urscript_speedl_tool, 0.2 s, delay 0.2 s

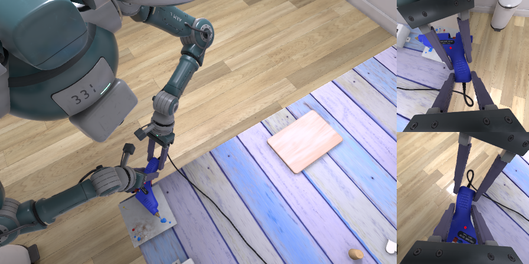R -186 791 245, 23 90 37, 93 -10 -36, 39. L -166 788 281, -25 86 -45, -78 9 61, 40. Camera 865, -3 90 44, 100 3 0

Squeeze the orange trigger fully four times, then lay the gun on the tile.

speedl(in_tool([0.000, 0.000, 0.000, 0.03, -0.02, 0.01]), a=5) # right
rq_move(16) # right
speedl(in_tool([0.000, 0.000, 0.000, 0.00, 0.00, 0.00]), a=5) # left
rq_move(158) # left
